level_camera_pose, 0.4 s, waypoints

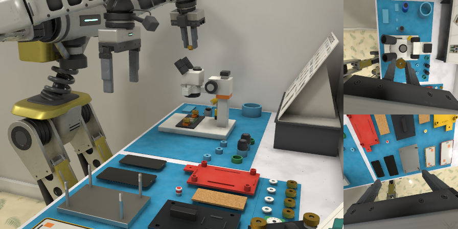R -112 174 814, 0 100 0, -36 0 -93, 110. L 68 143 1306, 15 97 20, 83 -1 -56, 25. Base. Camera 1211, 0 30 96, 100 -1 0
R472544454500600500464500407110 L517536576515597520583499444025 B500500500

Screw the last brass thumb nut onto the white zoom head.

L513559570515597520582499442020
